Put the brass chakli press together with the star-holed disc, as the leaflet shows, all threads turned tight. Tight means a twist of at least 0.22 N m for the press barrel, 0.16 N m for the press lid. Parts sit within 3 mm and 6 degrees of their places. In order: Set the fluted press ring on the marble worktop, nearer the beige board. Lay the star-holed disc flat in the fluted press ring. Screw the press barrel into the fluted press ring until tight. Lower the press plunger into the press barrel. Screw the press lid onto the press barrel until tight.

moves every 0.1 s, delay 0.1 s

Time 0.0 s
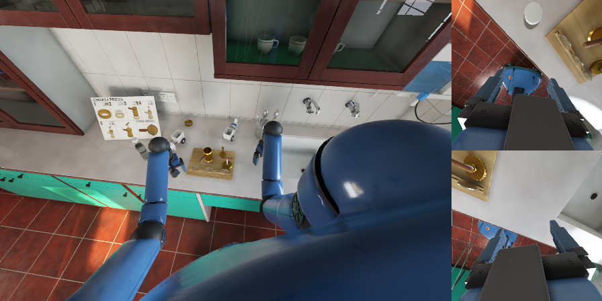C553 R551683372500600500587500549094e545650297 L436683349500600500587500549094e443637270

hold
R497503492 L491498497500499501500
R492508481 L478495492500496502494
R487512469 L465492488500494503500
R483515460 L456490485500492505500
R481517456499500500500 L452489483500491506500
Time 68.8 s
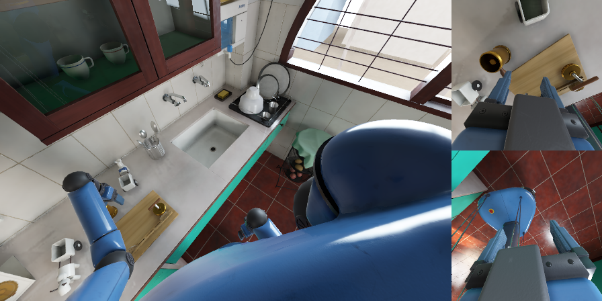C553 R530716290500600500587500549094e571637224 L374687314498600503599502512070e423645250

L550503503498500498500
L550504503498500499500
L549506502499500499500
L546508503
L538509503
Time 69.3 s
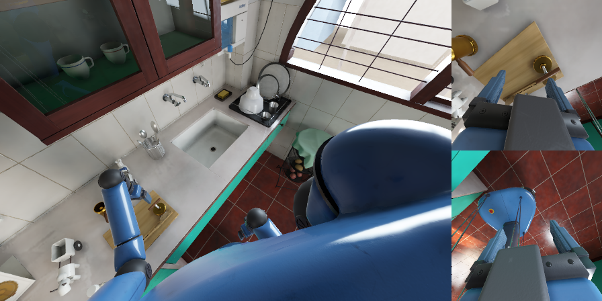C553 R530716290500600500587500549094e571637224 L402689316499600500599501512086e435649245

L528508502
L515505501
hold
hold
hold
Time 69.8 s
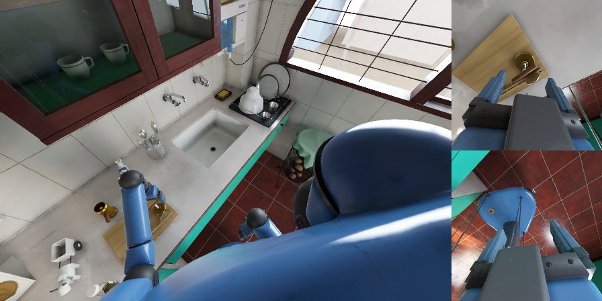C553 R530716290500600500587500549094e571637224 L415693317500600500599500512086e440651242

hold
hold
hold
L497507500500504500500
L494516499500507500500
L495529499
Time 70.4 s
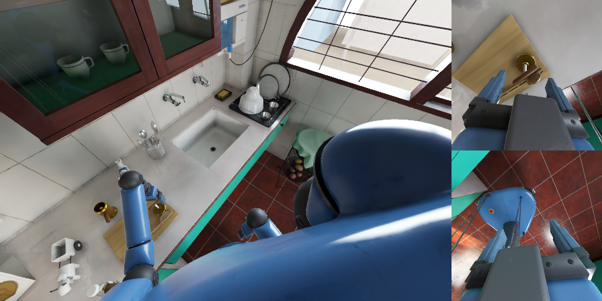C553 R530716290500600500587500549094e571637224 L414695317500600500600500508086e439650242

L498539500
L500543500500500500500
L501541500
L501528500
L500513500
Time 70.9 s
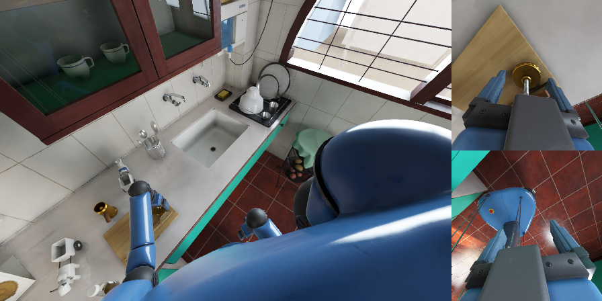C553 R530716290500600500587500549094e571637224 L413716316500600499600500505086e440651242

L500504500
hold
L499503499500500501466
hold
hold
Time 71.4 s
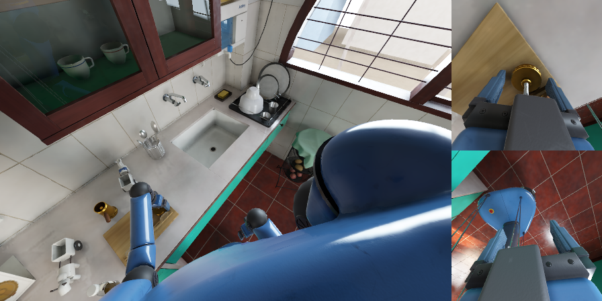C553 R530716290500600500587500549094e571637224 L413717317501600500600499505086e439651242

L499503499
L499503499500500501500
hold
hold
hold
L499489499500496501500
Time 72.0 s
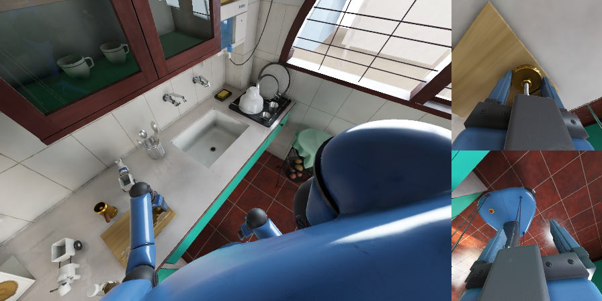C553 R530716290500600500587500549094e571637224 L413717317501600500600499505062e439651242

L498475499500490501500
L492466500501475501500
L486464498502459501500
L481467497504453501500
L478472496504452501500
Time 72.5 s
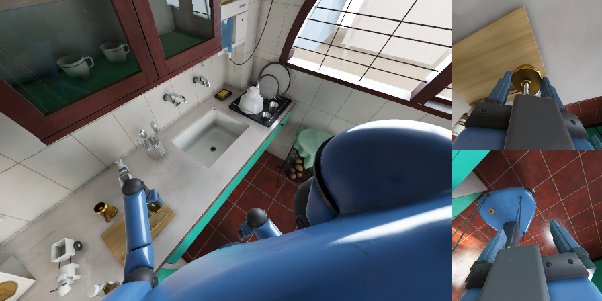C553 R530716289500600500587500549094e571637224 L410704316499600502591500542062e439651240

L476477496504452500500
L475480497504452499500
L475482497504451498500
L475484497505451498500
L475486497505452498500
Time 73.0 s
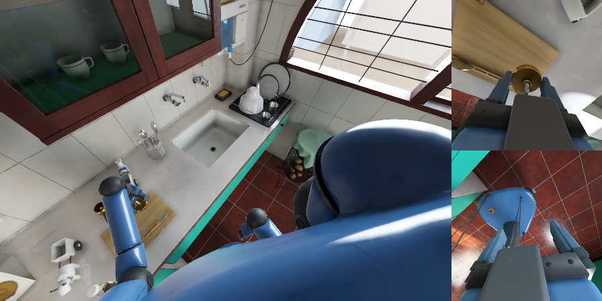C553 R530716289500600500587500549094e571637224 L397692314496600507520494598062e436650241

L474488496504452497500
L473491496504452497500
L472494496504452496500
L471496496505452496500
L470498496505452496500
